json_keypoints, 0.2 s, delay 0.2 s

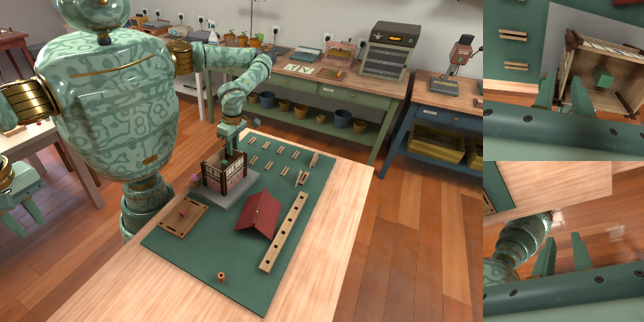R 374 -360 277, -1 0 -100, 24 -97 0, 24. L 341 227 129, -1 0 -100, 15 -99 0, 24. Base. Camera 894 -297 710, -53 55 -64, 72 70 1
{"right": {"points": [375.0, -360.0, 396.8, 368.4, -338.6, 276.8, 379.1, -381.2, 276.7]}, "left": {"points": [341.4, 227.4, 249.3, 344.2, 205.6, 129.3, 337.5, 248.9, 129.3]}, "base": [0.0, 0.0, 0.000]}

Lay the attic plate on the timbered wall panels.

{"right": {"points": [375.0, -360.2, 396.8, 368.5, -338.7, 276.9, 379.1, -381.3, 276.7]}, "left": {"points": [344.0, 209.2, 283.8, 347.0, 187.3, 163.8, 340.0, 230.6, 163.8]}, "base": [0.1, 0.0, 0.000]}
